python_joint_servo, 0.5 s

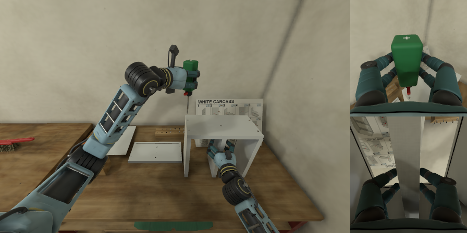R joints 19 13 -40 96 -42 -25 -24, 628 -19 185, 95 32 0, -32 95 6, 37, tips 18 -27 131, 19 27 131, -19 27 131, -19 -26 131. L joints 59 30 -26 111 -145 69 -69, 628 131 482, 91 -36 -18, -38 -93 -3, 34, tips 20 22 129, 19 -28 131, -19 -27 130, -19 23 130. Torso joints 749. Base. Head 18 33. Camera 139 29 629, 79 26 -55, 32 -95 0
right.servo_j([0.338, 0.228, -0.694, 1.667, -0.729, -0.436, -0.426])
right.gripper.move(0.037)
right.move_thumb(0.018, -0.027, 0.131)
right.move_index(0.019, 0.027, 0.131)
right.move_middle(-0.019, 0.027, 0.131)
right.move_ring(-0.019, -0.026, 0.131)
left.servo_j([1.026, 0.520, -0.446, 1.938, -2.524, 1.198, -1.205])
left.gripper.move(0.034)
left.move_thumb(0.020, 0.022, 0.129)
left.move_index(0.019, -0.028, 0.131)
left.move_middle(-0.019, -0.027, 0.130)
left.move_ring(-0.019, 0.023, 0.130)
torso.move(0.749)
base.move(0.000, 0.000, 0.000)
head.move(0.322, 0.579)

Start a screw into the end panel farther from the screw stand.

right.servo_j([0.134, 0.351, -0.676, 1.939, -0.767, -0.486, -0.428])
right.gripper.move(0.038)
right.move_index(0.019, 0.028, 0.131)
right.move_ring(-0.019, -0.027, 0.131)
left.servo_j([0.867, 0.617, -0.388, 1.720, -2.386, 0.885, -1.438])
left.gripper.move(0.019)
left.move_thumb(0.019, -0.017, 0.105)
left.move_index(0.018, 0.030, 0.083)
left.move_middle(-0.020, 0.030, 0.082)
left.move_ring(-0.020, -0.030, 0.086)
